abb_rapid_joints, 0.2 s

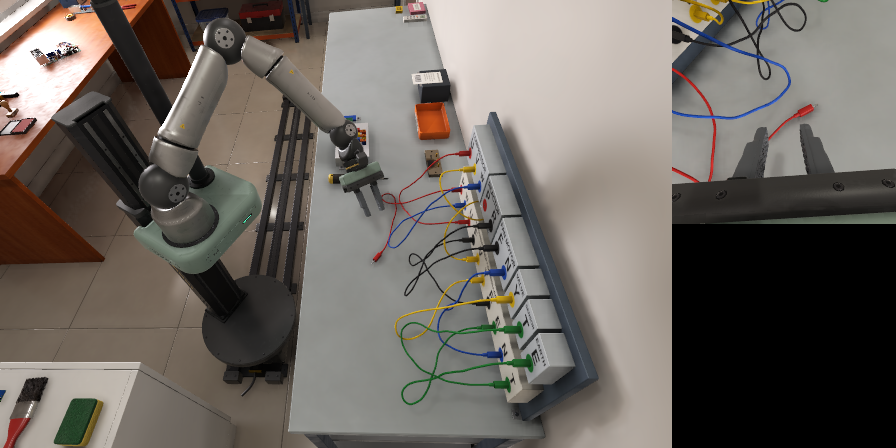R joints -86 48 -46 111 -26 29 -73, 479 293 916, 60 -37 -71, -52 -85 0, 33. Torso joints 532. Base. Camera 809 -284 1710, -39 48 -79, 84 53 -10
MoveAbsJ [-86.1,48.0,-45.9,110.5,-25.9,29.2,-73.3], vmax, fine, tool0;
g_MoveTo 32.8;
Set_torso [531.7];
Set_base [0.0,0.0,0.0];

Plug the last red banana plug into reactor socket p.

MoveAbsJ [-87.1,56.0,-48.2,106.5,-22.7,36.4,-66.3], vmax, fine, tool0;
